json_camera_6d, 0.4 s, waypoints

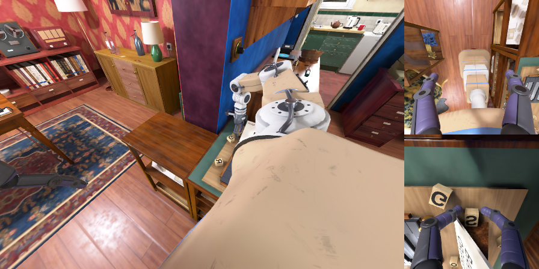R 222 -11 821, 11 75 65, 55 -59 59, 35, tips 0 -26 146, 0 25 146. L -297 149 240, 0 71 71, 53 -60 60, 126, tips 0 75 146, 0 -74 147. Base. Head -58 45. Camera 614, 0 -70 -71
{"right": {"position": [0.222, -0.011, 0.821], "rotation": [-0.826, -0.293, 0.481, 0.552, -0.593, 0.586], "gripper": 0.035, "thumb": [0.000, -0.026, 0.146], "index": [0.000, 0.025, 0.146]}, "left": {"position": [-0.297, 0.149, 0.240], "rotation": [-0.849, -0.375, 0.373, 0.529, -0.601, 0.599], "gripper": 0.126, "thumb": [0.000, 0.075, 0.146], "index": [0.000, -0.074, 0.147]}, "base": [0.000, 0.000, 0.000], "head": [-1.013, 0.787]}

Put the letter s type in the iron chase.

{"right": {"position": [0.233, -0.002, 0.821], "rotation": [-0.826, -0.292, 0.482, 0.552, -0.593, 0.586], "gripper": 0.033, "thumb": [0.000, -0.025, 0.146], "index": [0.000, 0.024, 0.146]}, "left": {"position": [-0.297, 0.148, 0.240], "rotation": [-0.849, -0.376, 0.373, 0.529, -0.602, 0.598], "gripper": 0.126, "thumb": [0.000, 0.075, 0.146], "index": [0.000, -0.074, 0.147]}, "base": [0.000, 0.000, 0.000], "head": [-1.013, 0.787]}
